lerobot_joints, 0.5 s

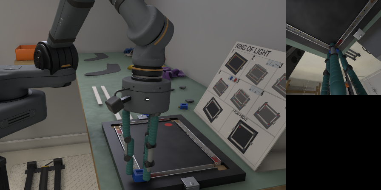R joints 47 58 32 98 -23 57 -146, 37 -482 45, -11 1 -99, 51 -86 -6, 33. Torso joints 717. Base. Camera -425 -749 381, 83 47 -30, 50 -87 0
{"j1.pos": 47.1, "j2.pos": 57.8, "j3.pos": 31.5, "j4.pos": 98.4, "j5.pos": -23.3, "j6.pos": 57.4, "j7.pos": -145.8, "grip.pos": 25, "t1.pos": 717.3, "forward.pos": 0.0, "left.pos": 0.0, "turn_left.pos": 0.0}

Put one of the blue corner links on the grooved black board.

{"j1.pos": 49.9, "j2.pos": 58.1, "j3.pos": 32.2, "j4.pos": 98.9, "j5.pos": -16.8, "j6.pos": 57.0, "j7.pos": -153.1, "grip.pos": 18, "t1.pos": 717.3, "forward.pos": 0.0, "left.pos": -0.1, "turn_left.pos": 0.0}
